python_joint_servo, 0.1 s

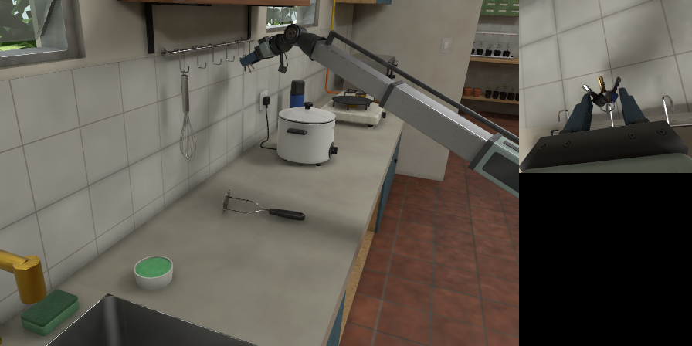R joints 64 111 286 273 12 -50 -13, 604 -1039 425, 53 -70 -47, 80 60 0, 49. Camera 1168 438 627, -36 -85 -38, -93 38 3
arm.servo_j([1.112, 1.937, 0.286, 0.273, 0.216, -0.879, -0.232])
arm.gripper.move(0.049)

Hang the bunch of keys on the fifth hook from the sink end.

arm.servo_j([1.112, 1.908, 0.276, 0.263, 0.273, -0.712, -0.278])
arm.gripper.move(0.039)
